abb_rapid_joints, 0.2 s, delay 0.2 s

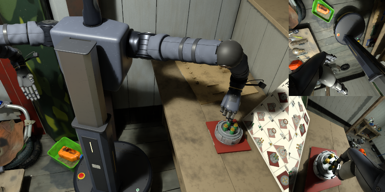R joints 52 117 -98 103 -86 82 -7, 64 -621 904, 1 -1 -100, -99 16 -1, 1, tips 16 35 124, 16 57 125, 7 45 63, -10 43 56, -22 42 51. L joints 75 122 -126 118 105 -81 37, 11 377 912, -63 -77 -9, -1 -11 99, 96, tips 15 12 123, 21 -106 124, 4 -106 125, -13 -107 122, -28 -104 102. Torso joints 732. Base. Camera -802 -437 1798, 70 19 -69, 25 -97 -1
T_ROB_R: MoveAbsJ [51.5,117.4,-97.6,103.1,-85.9,81.7,-7.5], vmax, fine, tool0;
T_ROB_R: g_MoveTo 1.4;
T_ROB_R: Set_thumb [15.5,34.8,123.7];
T_ROB_R: Set_index [15.9,56.8,125.4];
T_ROB_R: Set_middle [6.6,45.5,62.7];
T_ROB_R: Set_ring [-10.0,43.4,55.6];
T_ROB_R: Set_little [-22.0,42.2,50.7];
T_ROB_L: MoveAbsJ [75.4,122.4,-126.2,118.2,105.5,-81.4,37.0], vmax, fine, tool0;
T_ROB_L: g_MoveTo 96.0;
T_ROB_L: Set_thumb [15.1,12.0,123.1];
T_ROB_L: Set_index [21.1,-105.7,124.2];
T_ROB_L: Set_middle [4.0,-106.2,125.3];
T_ROB_L: Set_ring [-12.5,-106.9,121.5];
T_ROB_L: Set_little [-28.1,-104.4,102.2];
Set_torso [731.8];
Set_base [0.0,0.0,0.0];

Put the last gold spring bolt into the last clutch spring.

T_ROB_R: MoveAbsJ [51.4,117.4,-97.8,102.6,-85.8,81.4,-8.1], vmax, fine, tool0;
T_ROB_R: g_MoveTo 0.0;
T_ROB_R: Set_thumb [16.8,44.9,120.6];
T_ROB_R: Set_index [17.9,46.5,121.2];
T_ROB_R: Set_middle [6.5,45.5,62.7];
T_ROB_R: Set_ring [-10.1,43.7,55.5];
T_ROB_R: Set_little [-21.2,41.3,51.3];
T_ROB_L: MoveAbsJ [75.4,122.4,-126.2,118.3,105.5,-81.4,37.1], vmax, fine, tool0;
Set_base [0.0,-0.1,0.0];
